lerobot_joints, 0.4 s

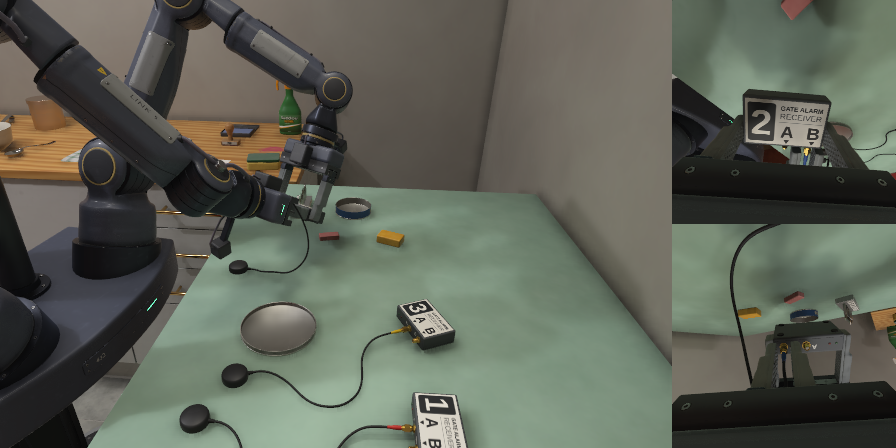R joints -70 46 -43 115 -61 -39 -131, 425 175 120, 37 78 -50, -91 42 -1, 15. L joints 0 22 -11 96 9 76 53, 412 217 106, -22 -45 -87, 90 -43 0, 84. Torso joints 510. Camera 640 -515 467, -18 87 -46, 98 21 1
{"right_j1.pos": -70.1, "right_j2.pos": 45.5, "right_j3.pos": -42.6, "right_j4.pos": 114.6, "right_j5.pos": -61.3, "right_j6.pos": -39.3, "right_j7.pos": -130.6, "right_grip.pos": 13, "left_j1.pos": 0.0, "left_j2.pos": 22.2, "left_j3.pos": -11.3, "left_j4.pos": 95.8, "left_j5.pos": 9.3, "left_j6.pos": 76.3, "left_j7.pos": 52.7, "left_grip.pos": 77, "t1.pos": 509.7}

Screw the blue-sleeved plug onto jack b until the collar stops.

{"right_j1.pos": -69.7, "right_j2.pos": 45.5, "right_j3.pos": -42.3, "right_j4.pos": 114.3, "right_j5.pos": -62.3, "right_j6.pos": -39.0, "right_j7.pos": -129.5, "right_grip.pos": 0, "left_j1.pos": 0.0, "left_j2.pos": 22.1, "left_j3.pos": -11.3, "left_j4.pos": 95.8, "left_j5.pos": 9.3, "left_j6.pos": 76.3, "left_j7.pos": 52.7, "left_grip.pos": 65, "t1.pos": 509.7}
